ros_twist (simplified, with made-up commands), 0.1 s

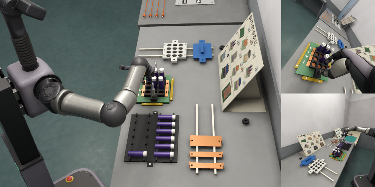R 487 -156 136, -7 13 -99, 88 48 0, 13, tips 13 22 105, 13 57 105, 5 37 60, -8 35 54. Base. Camera -195 -1310 1263, 36 65 -67, 82 -56 -9

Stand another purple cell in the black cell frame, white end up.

twist: {linear: {x: -0.145, y: -0.176, z: -0.027}, angular: {x: 0.18, y: 0.15, z: 0.27}}
gripper: {position: 0.014}
thumb: {thumb_x: 0.000, thumb_y: 0.000, thumb_z: 0.000}
index: {index_x: 0.000, index_y: 0.000, index_z: 0.000}
middle: {middle_x: 0.000, middle_y: 0.000, middle_z: 0.000}
ring: {ring_x: 0.000, ring_y: 0.000, ring_z: 0.000}
cmd_vel: {linear: {x: 0.000, y: 0.000}, angular: {z: 0.00}}
